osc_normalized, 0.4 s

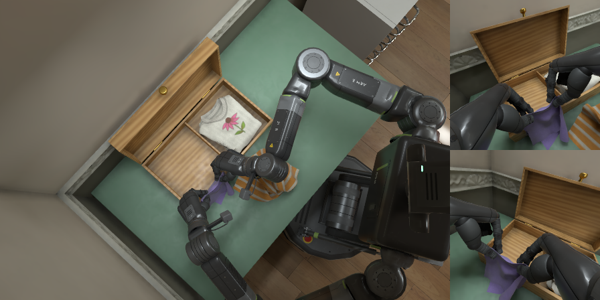R 539 75 903, 18 36 -91, 94 -34 5, 0, tips 16 36 125, 24 49 125, 6 53 124, -10 43 56, -22 42 51. L 570 145 904, -18 -37 -91, -86 51 -4, 0, tips 18 -35 125, 25 -48 125, 6 -49 124, -10 -43 56, -22 -42 51. Base. Camera 496 171 2115, 4 -15 -99, -96 -28 0

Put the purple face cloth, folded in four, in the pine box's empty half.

[0.179, -0.082, -0.115, 0.012, 0.003, -0.001, 1.00, 0.000, 0.000, 0.000, 0.000, 0.000, 0.000, 0.000, 0.000, 0.000, 0.000, 0.000, 0.000, 0.000, 0.000, 0.000, 0.173, -0.083, -0.111, 0.014, 0.014, 0.004, 1.00, 0.000, 0.000, 0.000, 0.000, 0.000, 0.000, 0.000, 0.000, 0.000, 0.000, 0.000, 0.000, 0.000, 0.000, 0.000, 0.000, 0.000, 0.000]
